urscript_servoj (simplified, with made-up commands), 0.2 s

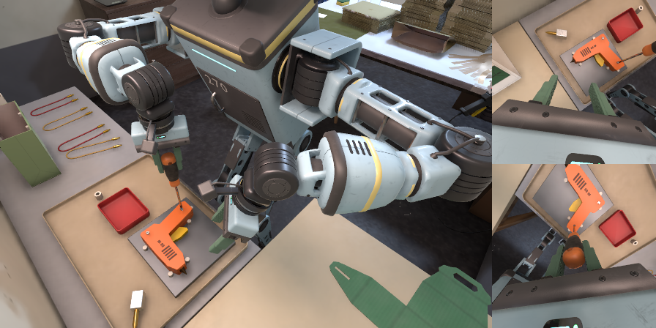R joints 121 -3 -86 90 -83 93 -146, 396 104 230, 0 1 -100, 86 -50 -1, 32. L joints 120 84 -94 131 -91 61 2, 427 304 203, 36 -35 -87, -71 -71 -1, 60. Torso joints 424. Base. Camera 606 555 712, -50 -49 -71, -70 71 1
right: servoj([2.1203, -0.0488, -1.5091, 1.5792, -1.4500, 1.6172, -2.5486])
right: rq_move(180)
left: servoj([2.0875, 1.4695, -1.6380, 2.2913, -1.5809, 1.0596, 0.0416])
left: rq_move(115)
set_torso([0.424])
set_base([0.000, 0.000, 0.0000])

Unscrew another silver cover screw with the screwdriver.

right: servoj([2.1389, -0.0488, -1.5192, 1.5764, -1.4360, 1.6063, -2.0634])
right: rq_move(253)
left: servoj([2.0871, 1.4705, -1.6384, 2.2917, -1.5813, 1.0589, 0.0411])
